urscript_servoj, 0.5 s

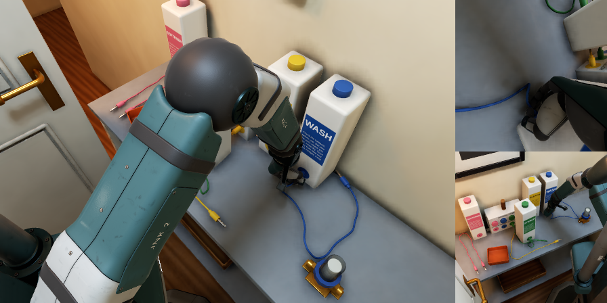R joints -34 47 104 11 -99, 532 274 30, 62 -30 -73, -37 70 -61, 0, tips 18 37 105, 20 52 106, 7 45 63. Torso joints 705. Base. Camera 234 -94 760, 16 58 -80, 96 -27 -1
servoj([-0.5903, 0.8166, 1.8074, 0.1899, -1.7201])
rq_move(255)
set_thumb([0.018, 0.037, 0.105])
set_index([0.020, 0.052, 0.106])
set_middle([0.007, 0.045, 0.063])
set_torso([0.705])
set_base([0.000, 0.000, 0.0000])

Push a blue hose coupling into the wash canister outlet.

servoj([-0.5935, 0.7862, 1.8446, 0.1718, -1.7158])
rq_move(236)
set_thumb([0.017, 0.027, 0.107])
set_index([0.017, 0.067, 0.108])
set_middle([0.007, 0.044, 0.073])
set_base([0.001, 0.000, 0.0001])
